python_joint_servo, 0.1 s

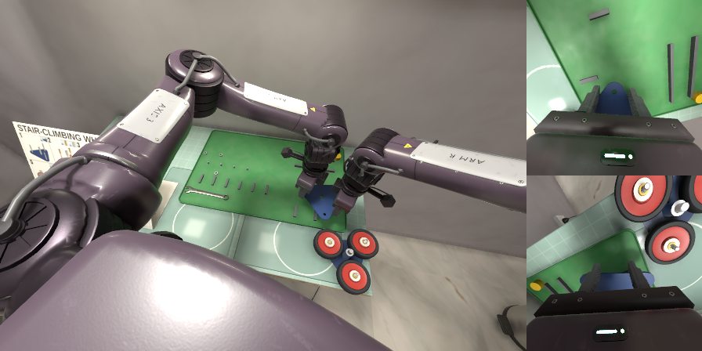R joints 95 8 -120 81 -60 6 77, 511 -15 879, 7 2 -100, -100 4 -7, 50. L joints 90 22 -111 86 -70 -3 62, 515 102 883, 7 5 -100, 100 -4 7, 52. Torso joints 773. Base. Head 30 54. Camera 121 37 1474, 50 29 -81, 50 -87 0
right.servo_j([1.665, 0.145, -2.089, 1.421, -1.040, 0.097, 1.340])
right.gripper.move(0.050)
left.servo_j([1.576, 0.382, -1.936, 1.495, -1.219, -0.059, 1.081])
left.gripper.move(0.052)
torso.move(0.773)
base.move(0.000, 0.000, 0.000)
head.move(0.525, 0.943)

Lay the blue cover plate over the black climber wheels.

right.servo_j([1.674, 0.176, -2.083, 1.524, -1.027, 0.051, 1.400])
left.servo_j([1.580, 0.412, -1.937, 1.598, -1.208, -0.089, 1.138])
left.gripper.move(0.051)
torso.move(0.775)
head.move(0.523, 0.942)
